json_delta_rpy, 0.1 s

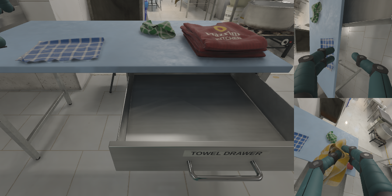R 619 -128 1381, 82 -4 -57, 26 -87 42, 0, tips 0 -9 146, 12 4 148, -12 6 147. L 435 230 1003, 68 -19 -71, -73 -6 -68, 40, tips 0 29 146, 12 -28 147, -12 -28 146. Base. Head 0 40. Camera 193 -1 1055, 76 0 -64, 0 -100 0

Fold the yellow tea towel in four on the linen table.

{"base": {"forward": 1.2, "left": 17.5, "turn_left": 0.0}}
